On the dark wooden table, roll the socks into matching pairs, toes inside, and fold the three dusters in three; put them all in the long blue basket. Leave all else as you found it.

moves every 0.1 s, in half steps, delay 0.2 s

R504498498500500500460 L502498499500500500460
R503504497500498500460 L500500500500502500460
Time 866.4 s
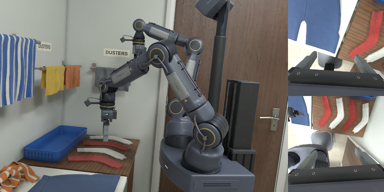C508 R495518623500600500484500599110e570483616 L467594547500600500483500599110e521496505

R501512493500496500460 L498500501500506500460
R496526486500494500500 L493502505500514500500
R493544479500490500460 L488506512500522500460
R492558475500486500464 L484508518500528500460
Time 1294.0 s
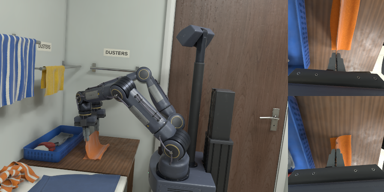C508 R440618652512599500599488491002e504529656 L435618601511599499599489491002e483540550

R481514502 L482514499
R489508500 L489510500
R496502500 L496504500
hold
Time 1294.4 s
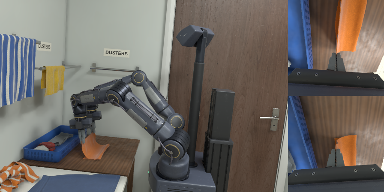C508 R435622652514599499599486491002e499533656 L430622601514599499599486491002e480544552

hold
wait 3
R496498500501500502500 L496498500
R489498500502500504500 L487498499500500504500
R480498500501500508500 L478498500501500508500
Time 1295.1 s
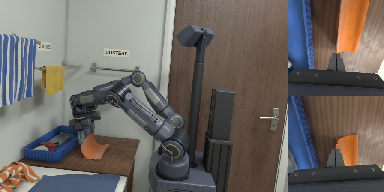C508 R434622652514599499599486491002e499533656 L430622601513599499599487491002e480545552

R476498499502500510500 L474496500500500511500
R477496501501500508500 L478496500499500509500
R483496501501500506500 L485498500501500506500
R491498499500500504500 L491498499
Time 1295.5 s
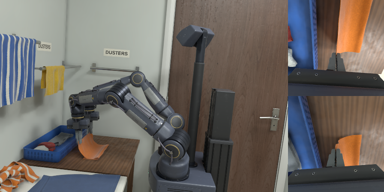C508 R430622653509600500599491491002e498534655 L426622602509600499599491491002e479545553

L497498499
R502498499
hold
hold
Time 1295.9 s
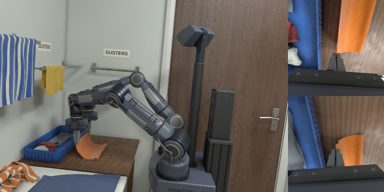C508 R428622653506600500599494491002e498534655 L423622602506600499599494491002e479546553

hold
R506498499501500502500 L506498499501500502500
R513498499500500504500 L513498499500500504500
R521496498501500506500 L521496498501500506500
R525494498499500509500 L527496497501500508500
R529494496500500511500 L529494496501500513500
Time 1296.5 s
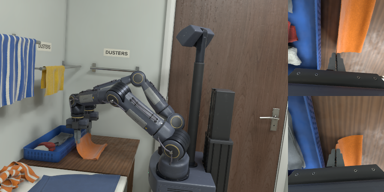C508 R430622653504600500600496491002e500532656 L425622602503600499600497491002e481543552

R531496496501500513500 L532494497501500513500
R531498496501500513500 L533498497501500513500
R531502496501500513500 L531502496501500513500
R532506497501500513500 L531506496501500513500
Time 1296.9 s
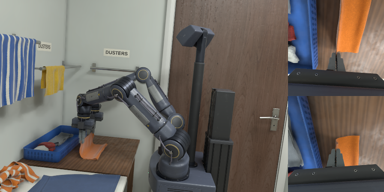C508 R435621652496600500600504491002e506527657 L430621601496600500600504491002e485538549

R530508498501500513500 L530508498500500511500
R530508498501500513500 L530508498501500513500
R529510496501500513500 L529510496501500513500
R527512497501500513500 L526512495503500512500
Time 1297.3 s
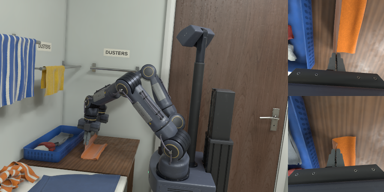C508 R441623652487599501599514491002e515522658 L437623601486599501599514491002e491531547

R525516498500500511500 L525516498502500510500
R523518497500500511500 L523520499500500511500
R523522497500500511500 L523522499500500511500
R521522498502500510500 L521522498501500513500
